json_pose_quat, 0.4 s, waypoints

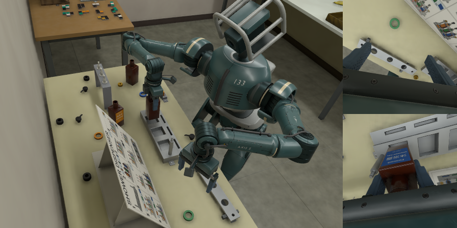R 311 -230 136, -1 0 -100, 42 91 0, 51. L 522 179 210, 0 0 -100, 0 -100 0, 110. Base. Camera 1007 422 995, -57 -44 -69, -67 73 9
{"right": {"position": [0.311, -0.230, 0.136], "rotation": [0.003, -0.212, -0.977, 0.001], "gripper": 0.051}, "left": {"position": [0.522, 0.179, 0.210], "rotation": [0.000, 1.000, 0.000, 0.000], "gripper": 0.110}, "base": [0.000, 0.000, 0.000]}

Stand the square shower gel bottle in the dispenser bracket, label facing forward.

{"right": {"position": [0.311, -0.230, 0.122], "rotation": [0.001, -0.208, -0.978, 0.000], "gripper": 0.045}, "left": {"position": [0.522, 0.179, 0.209]}}
